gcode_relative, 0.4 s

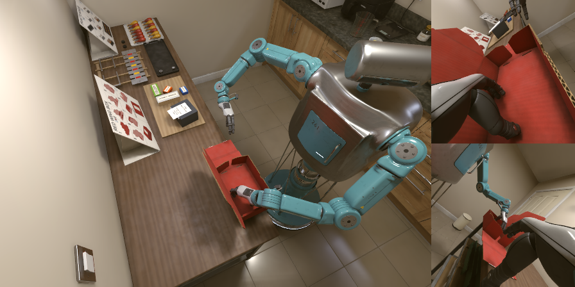R 374 -335 945, 22 51 -83, 26 80 55, 96, tips 15 -12 123, 21 106 124, 4 107 125. L 507 21 897, 1 -1 -100, -44 90 -1, 71, tips 15 -4 124, 21 -89 125, 4 -90 125. Base. Camera 790 285 1897, -26 -49 -83, -88 48 -1

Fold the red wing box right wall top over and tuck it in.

T1 G91 G1 X-10.5 Y-30.4 Z-61.6 A6.7 B0.0 C-2.5 S96.0
T2 G91 G1 X0.0 Y0.0 Z0.0 A0.0 B0.0 C0.0 S70.8
T2 M100 (middle) 0.6 1.1 0.0
